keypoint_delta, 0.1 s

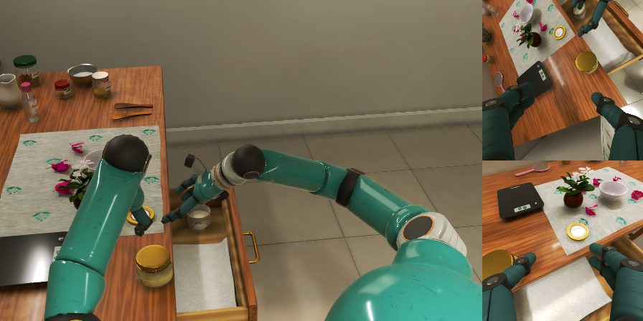R -157 896 1168, -72 66 22, 28 -1 96, 81, tips 0 -50 146, 12 49 147, -12 49 147. L -240 747 947, -24 85 46, 82 43 -38, 88, tips 0 53 146, 12 -52 147, -12 -52 147. Camera 1118, 0 55 83, 100 1 0

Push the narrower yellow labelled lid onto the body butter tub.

R457481519514522516537513518t500500500i500500500m500500500 L498492486500498514491488507t500500500i500499500m500500500
